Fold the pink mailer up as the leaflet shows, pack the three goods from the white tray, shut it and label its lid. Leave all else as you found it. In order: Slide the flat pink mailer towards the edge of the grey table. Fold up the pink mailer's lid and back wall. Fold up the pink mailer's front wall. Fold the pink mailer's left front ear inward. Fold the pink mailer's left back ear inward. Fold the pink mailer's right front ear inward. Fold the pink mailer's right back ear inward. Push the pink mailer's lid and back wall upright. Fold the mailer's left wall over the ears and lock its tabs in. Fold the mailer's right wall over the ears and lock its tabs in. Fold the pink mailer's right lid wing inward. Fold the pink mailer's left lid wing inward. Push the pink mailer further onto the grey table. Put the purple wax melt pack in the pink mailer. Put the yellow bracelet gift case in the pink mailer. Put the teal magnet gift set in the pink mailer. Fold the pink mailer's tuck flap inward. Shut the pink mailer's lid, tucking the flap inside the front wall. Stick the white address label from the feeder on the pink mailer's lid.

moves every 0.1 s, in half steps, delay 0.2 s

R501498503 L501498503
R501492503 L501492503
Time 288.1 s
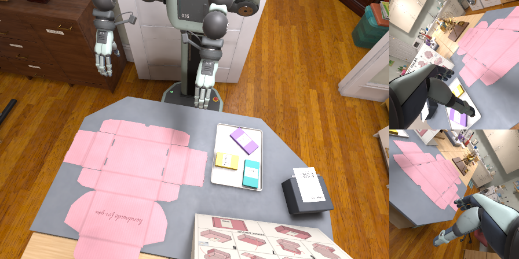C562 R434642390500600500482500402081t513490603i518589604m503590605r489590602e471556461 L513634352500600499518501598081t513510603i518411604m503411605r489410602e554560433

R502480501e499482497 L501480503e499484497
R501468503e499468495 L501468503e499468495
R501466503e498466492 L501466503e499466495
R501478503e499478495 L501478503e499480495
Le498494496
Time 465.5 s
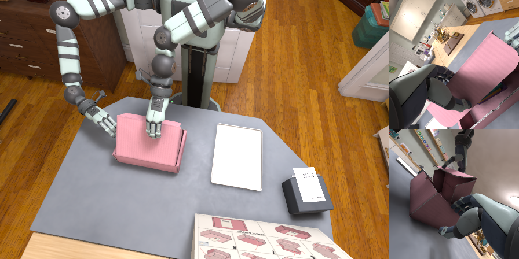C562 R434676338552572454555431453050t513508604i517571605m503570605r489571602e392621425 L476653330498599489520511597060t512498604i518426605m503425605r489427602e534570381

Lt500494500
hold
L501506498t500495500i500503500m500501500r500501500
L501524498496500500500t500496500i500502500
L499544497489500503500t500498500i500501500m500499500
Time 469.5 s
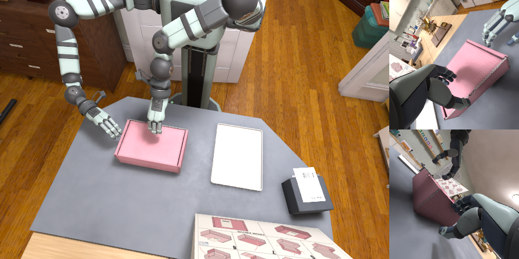C562 R434678338550575456556433451051t513508604i518572605m503570605r489571602e392620425 L475662340501600507520493598057t513495605i518426605m504426605r489426602e533573378

R505498503 L506498506
hold
hold
hold
Lt500501500i500499500m500502500
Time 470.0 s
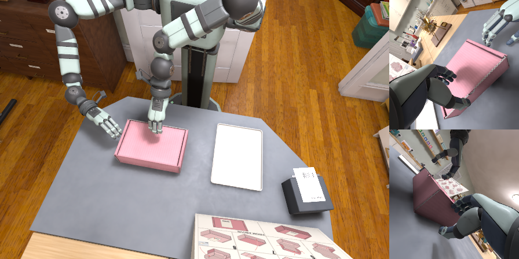C562 R434678338550575456556433451050t513508604i518571605m503570605r489571602e392620425 L476662340501600507520493598057t513495605i518426605m504426605r489426602e533573378

L503498502t500505500i499494500m500513495r500509498
Lt500510500i497489500m500529482r501525489
Lt500513499i496488499m501532467r502537470
Lt500511498i496491498m502524466r502532461
Lr502517468
hold
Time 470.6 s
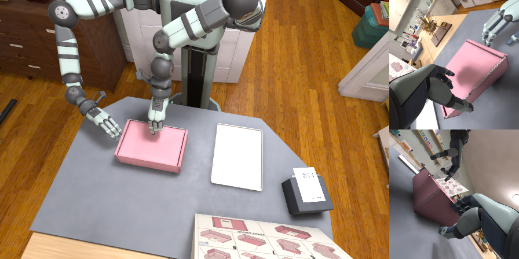C562 R434678338550575456556433451050t513508604i518571605m503570605r489571602e392620425 L476662340501600507520493598058t513506604i514414605m504457581r490457584e533573378

Lm500501494r500501494
Lr500500495
hold
R502484501t500498500i500502500m500503500r500503500 L525492496494500503500t500492502i500509502r500499497
R499458502t500497500i500503500 L573480489477498512500t500488502i500512502
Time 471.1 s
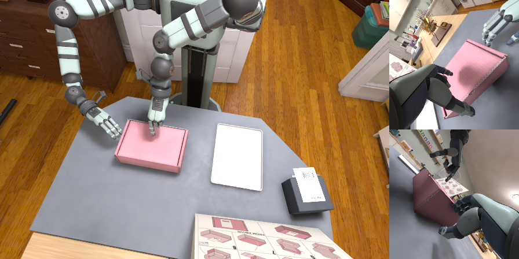C562 R434678338550575456556433451050t513508604i518571605m503570605r489571602e392620425 L476662340501600507520493598060t513510603i513411604m505463563r492467557e533573378

R502440501503496506500r500503500 L610470485464498519500t500485501i500514501
R506434497511486520500 L622470484461498519500t500487500i500512500
R511436485517478531500 L621478482461498519500t500490500i500511500e597492496
R510440474522476538500 L618488480465498517500t500491500i500511500e601510489
R510450471521480535500 L610496480471498514500t500490500i500512500
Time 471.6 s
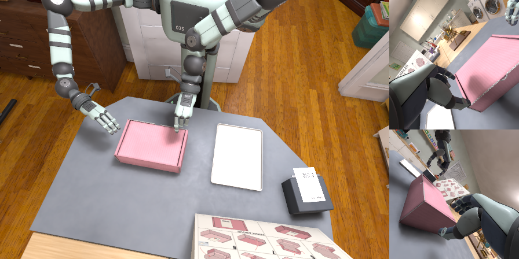C562 R434667338547579461563439451055t513505604i518573605m503573605r489574602e392609426 L496657337490598484518518597038t513496605i513426605m505463563r492466556e551566379

R509468480512486523500 L602498482477498512500t500489500i500510500
R508484493505492512500 L591498485481500510500t500491500i500505500e645548509
R504490500 L579498487484500507500t500500499i500503500
R501496503501500503500 L569498489487500506500t500491498i501513497m500500498r500500498
L567498488488500505500t500499500i500501500m500499500r500501500
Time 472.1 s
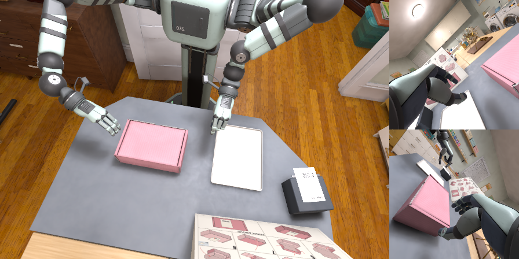C562 R436656333529593479583464456056t513505604i518574605m503573605r489574602e402595418 L527655330478588458512545588016t513481605i513441605m505464563r492466556e585573379

R502500501500500500500 L565496487487500506500t500495499i500504499m500500499r500500499
L565496487487500506500t499502501i499494501m500500501r500500501
L564496486485500505500t500501501
L560498488485500505500t500502501e542658596
L572500486485500505500e521622597
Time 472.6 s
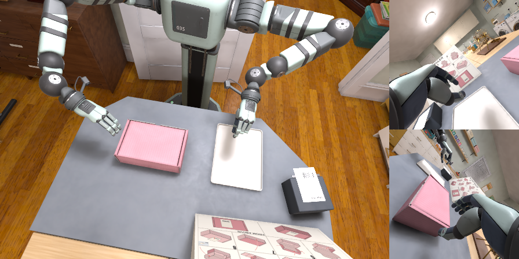C562 R437656333529594480583465456056t513505604i518574605m503573605r489574602e402595417 L545655326474582449509555583011t513478604i513445605m505463562r492466555e623608397

L600500479482500508500e507596605
L620500476479498509500
L621502477479498509500
L618504475478498510500
L616504474478498510500
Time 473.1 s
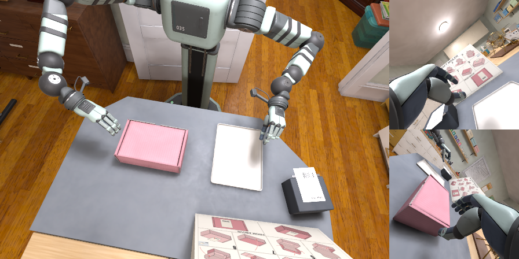C562 R436656333529593480583465456056t513505604i518574605m503573605r489574602e402595417 L570656321469571436504568573014t513479605i513442605m505463562r492466555e629641425

L616506474480500511500e491522516
R499498502 L619506473480500511500e491522500
L589502482484498507500e494514490
L541500493492500502500
L506498501497500501500
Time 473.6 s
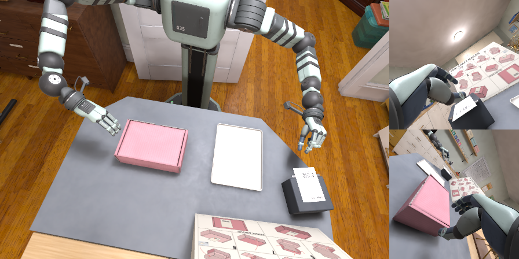C562 R436656333529594480583465456056t513505604i518574605m503573605r489574602e402595417 L603657313464554424496581559014t513479605i512442605m505463562r492466555e626648434

hold
hold
hold
hold
R498500503 L495496501
hold
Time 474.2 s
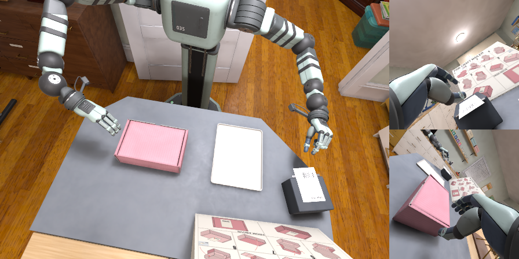C562 R436656333529594480583465456056t513505604i518574605m503573605r489574602e402595417 L605657312464552423495582557014t513479605i513442605m505463562r492466555e626649433

R496500502
hold
hold
L501536494
L503570486
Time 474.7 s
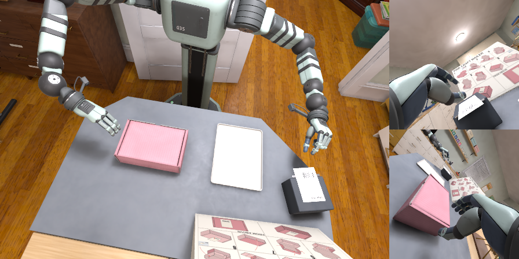C562 R436657333529594480583465456056t513505604i518574605m503573605r489574602e402595417 L605657312464552423495582557014t513479605i513442605m505463562r492466555e626649433

L505568480e483530469
L504552477
L502532476
L502516476
L500506477
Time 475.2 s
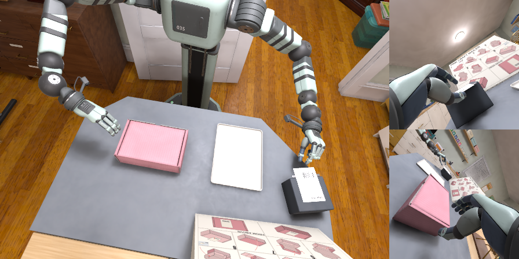C562 R436657332529594480583465456056t513505604i518574605m503573605r489574602e402595417 L605671308463552423495582557014t513479605i512442605m505463562r492466555e623654427

L500500479
L501498489
hold
hold
hold
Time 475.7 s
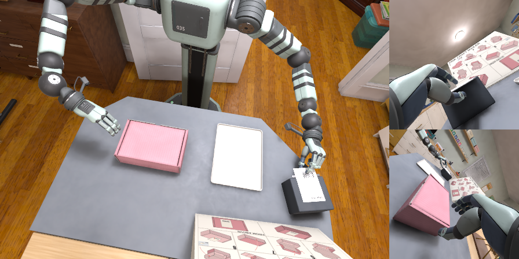C562 R436657333529594480583465456056t513505604i518574605m503573605r489574602e402595417 L606674301463552423495582557014t513479605i512442605m505463562r492466555e621655421

hold
R498500503 Lt500497500i500501500
Lt500494500i500504500
Lt500494500
Lt500494500i500504500
L499498502t500495500i501504500
Lt500495500i501504500
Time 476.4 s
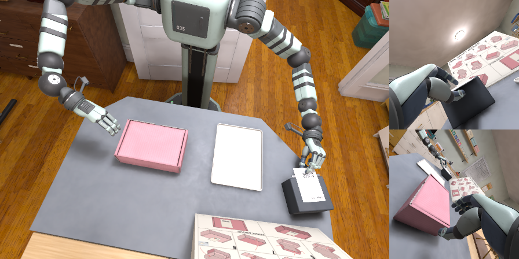C562 R436657333529594480583465456056t513505604i518574605m503573605r489574602e402595417 L606674302463552423495582558007t513474605i513445605m505463562r492466555e621655421

Lt500495500i501504500
Lt500495500i500504500
Lt500495499i500504500
Lt500495499i500504500
Lt500498499i500501499
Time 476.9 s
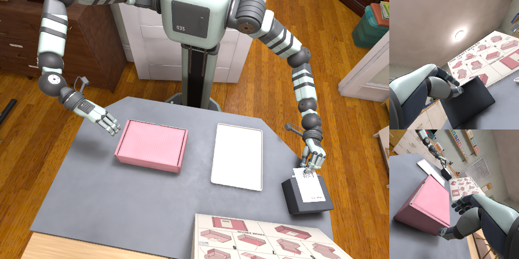C562 R436657333529594480583465456056t513505604i518574605m503573605r489574602e402595417 L606674301463552423495582558000t513467605i514451605m505463562r492466555e621655421

Lt500495498i501505498m500500499r500500499
Lm500500497r500500497
hold
Lm500500497
Lm500500497r500500498
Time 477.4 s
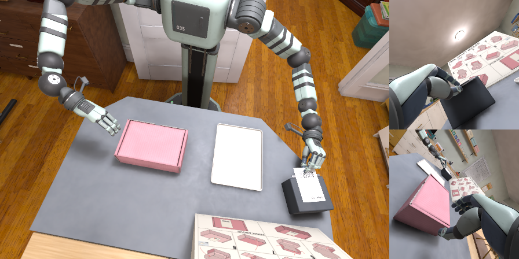C562 R436657333529594480583465456056t513505604i518574605m503573605r489574602e402595417 L606674301463552423495582557000t513464604i514452605m505463561r492466554e621655421

hold
L498496503m500500498r500499498
L499490506
L497480510m500500499
L497472514i501505498
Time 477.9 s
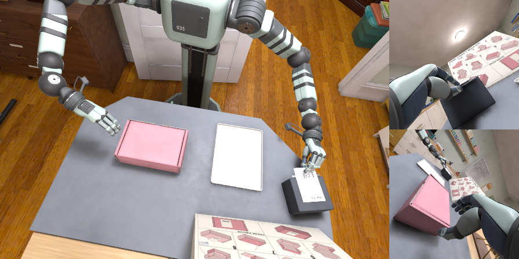C562 R436657333529594480583465456056t513505604i518574605m503573605r489574602e402595417 L606674301463552423495582557000t513464604i514452605m505463557r492466551e621655421

L498464520t501496499m500500499r500500499
L498458520t501498500i500503500
L497452514i499501500e510484510
L498444512m500500501r500500501e510482510
L498438512500502500500i500502499e512478511
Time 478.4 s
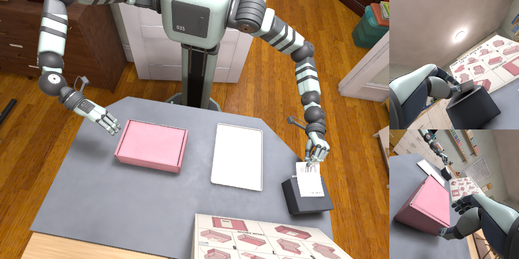C562 R436656333529593479583465456056t513505604i518574605m503573605r489574602e402595417 L606665305464552423495582557000t512463604i514453605m505463556r492465550e624651424

L497428514e512476511
L497426517
L495446513502502501500
L490476506503502502500t502498499
L484490504503504502500
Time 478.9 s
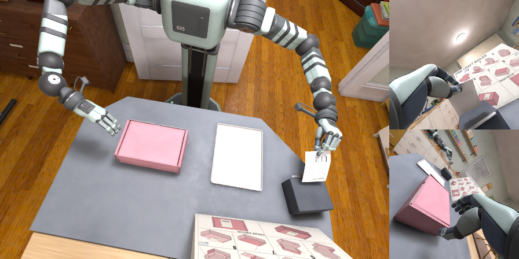C562 R436657333529594480583465456056t513505604i518574605m503573605r489574602e402595417 L605648308463552423495582558000t512463604i514453605m505463557r492465551e627646428

L476496505505504503500
L470496508505504503500
L462494510505504503500
L454494513505504503500
L446496513505504503500
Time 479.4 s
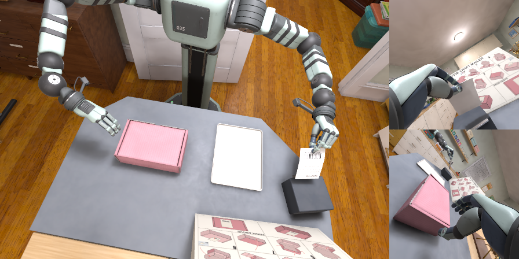C562 R436657333529594480583465456056t513505604i518574605m503573605r489574602e402595417 L599646309459555427495579562000t513464604i514453605m505463557r492465551e628644428

L437498513506504501500
L430496513506504501500e499500486
L425496515505504503500
L419496516505504503500
L411496518505504503500
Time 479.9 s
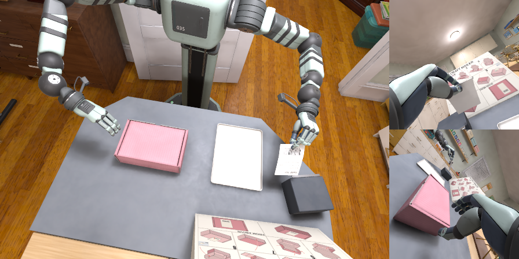C562 R436657333529594480583465456056t513505604i518574605m503573605r489574602e402595417 L583645311455558432496575566000t513464604i514453605m505463557r492465551e628643427

L402496518505504503500
L398496518505504503500e498464439
L396498517505504503500e497440425
L418498515503504502500e495396416
L440498512503502502500e482362411
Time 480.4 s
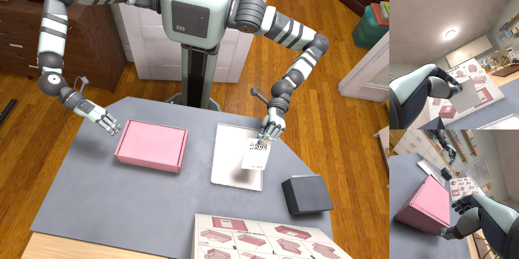C562 R436657333529594480583465456056t513505604i518574605m503573605r489574602e402595417 L556645315451560437496571570000t513464604i514453605m505463557r492465551e628637417

L446500513503502502500e467382417
L445498512503502502500e454414423
L434498511502502501500e443436419
L400498514503504502500e411442398
L370500518505504503500e383450387
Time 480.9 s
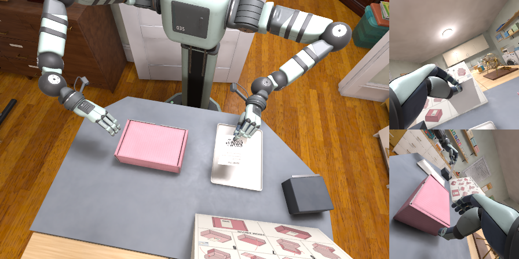C562 R436657333529594480583465456056t513505604i518574605m503573605r489574602e402595417 L539645317449561439496569572000t513464604i514453605m505463557r492465551e622610395

L352500521506504501500e371468399
L349500522506504501500e374480421
L365500522505504503500e398500444
L378498520503504502500
L382496518503504502500e422560463
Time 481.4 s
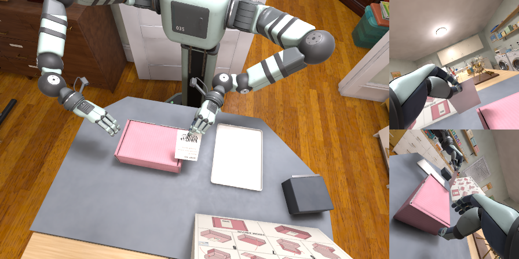C562 R436657333529594480583465456056t513505604i518574605m503573605r489574602e402595417 L506645321446563444497565576000t513464604i514453605m505463557r492465551e593599369

R503498502 L375496514505502503500e408576464
L373496513505502503500t500496499i500503499
L413496510t500497499i500502499
L470496508500502500500r500500499
L500494504t501497499m500500499
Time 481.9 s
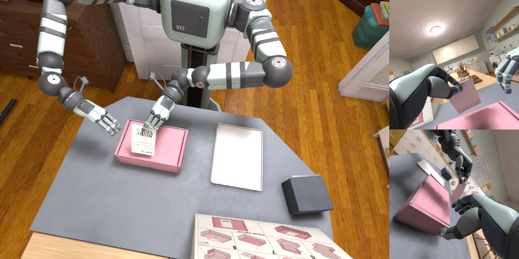C562 R436657333529593480583465456056t513505604i518574605m503573605r489574602e402594417 L468645324443564448498562578000t513463604i514453605m505463557r492465551e568614358

L508496502t501498500
hold
Lm500500501r500500501
Lt501498499i500502500
L502498501
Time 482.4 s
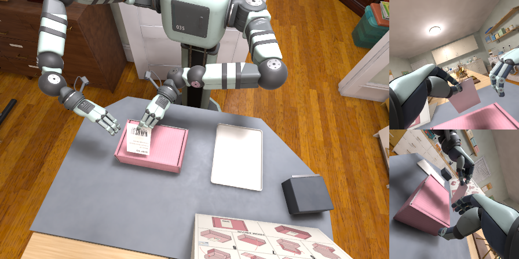C562 R436657333529593479583465456056t513505604i518574605m503573605r489574602e402594417 L467644325443564448498562578000t513463604i514453605m505463556r492465550e565615358

hold
hold
L503498502
hold
L503502502499500497500
L506508501497504494500
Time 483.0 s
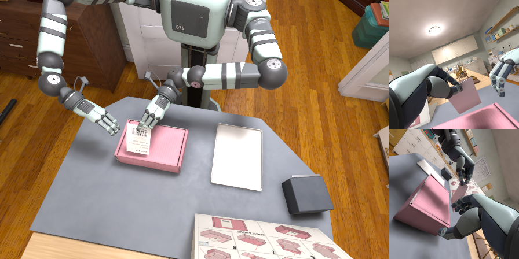C562 R436657333529593480583465456056t513505604i518574605m503573605r489574602e402594417 L466644325443564448498562578000t514463604i514453605m505463557r492465551e565615358

L509514500496506491500
L509516500494506490500t500498499
L506518501496504491500
L502516501
R502498501502498501500 L503518506
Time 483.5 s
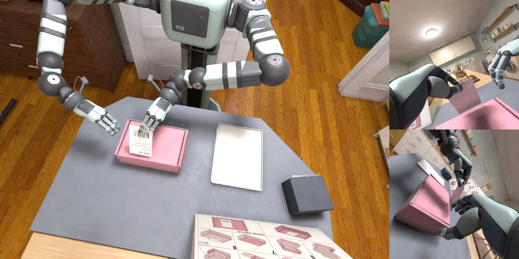C562 R436657333529593480583465456056t513505604i518574605m503573605r489574602e402594417 L468648324445566448505564576000t514464604i514453605m505463557r492465551e565611358

R505498499503496506500 L505520519
R515500490505492512500 L508524530
R526500475509488517500 L509526533
R540504463511486520500 L509530528
R553506456512486523500 L507534525
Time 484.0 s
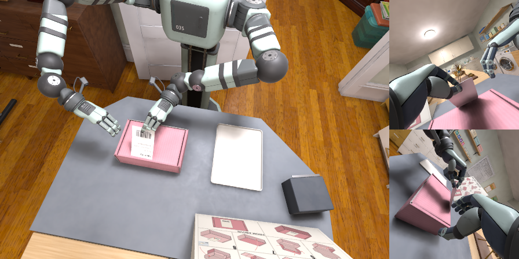C562 R437657332525595483586469458056t513505604i518574605m503573605r489574602e405593414 L468653328446567448507565576000t513464604i514453605m505463557r492465551e562607358

R570512457512486523500 L507534520
R593520459510484522500 L506532517
R598530466510486519500 L505530515
R574536480507490516500 L505528512
R539536492504496509500 L502524508
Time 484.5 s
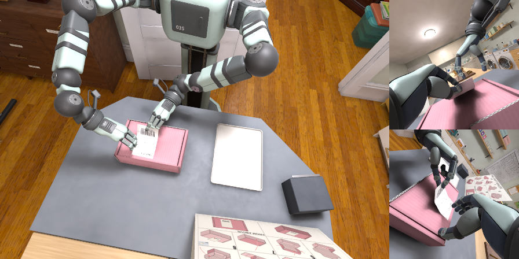C562 R452660320507600496595492469056t513505604i518574605m503573605r489574602e425597398 L470662334446566448507565576000t513464604i514453605m505463557r492465551e552602359

R519536499 L499516506
R507528504 L499510506
R503514511
R502512524m500502501
R505510540
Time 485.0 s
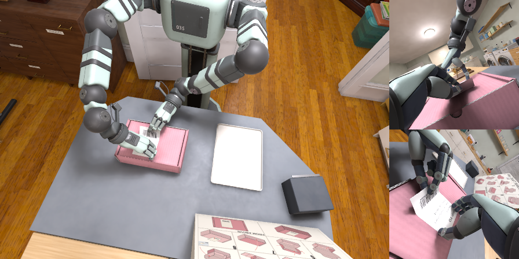C562 R464669317500600500596500473055t513505604i518574605m503572604r489574602e436604392 L470668336446566448507565576000t513464604i514453605m505463557r492465551e546602360

R506510542 Li500503499
Rm501502502
R500508512m502502502 L500498500
hold
Rm502502502
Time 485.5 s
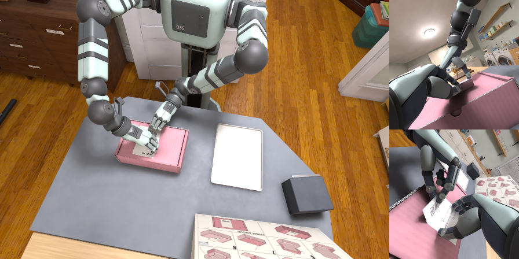C562 R465669323500600499596499472056t513505604i518574605m502573604r489574602e433597395 L470668336446566448507565576000t513464603i514453605m505463557r492465551e546602360

Rm502502502 Lt501499500i500501500
R500510509502498501500 Lt500499500i500501500
R500510509503498499500 L501500503t500501500i500499500
L500500504
L503498511t500502500i500498500e506506497
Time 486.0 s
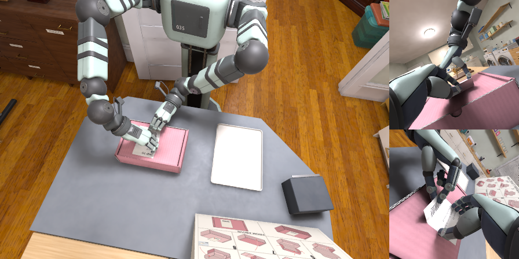C562 R465669323501600498596499473056t513505604i518574605m503573605r489574602e433597395 L470668336446566448507565576000t513464604i513453605m505463557r492465551e546602360

L505496524
L507494532t501505500i499495500
L508494534503504499500t503511500i499492500m500500502r500501502
Rm500503501 L515496527506510497500t504517500i499489500m500501503r500501503
L529496514512518495500t505521499i499488500m500501503r500501504
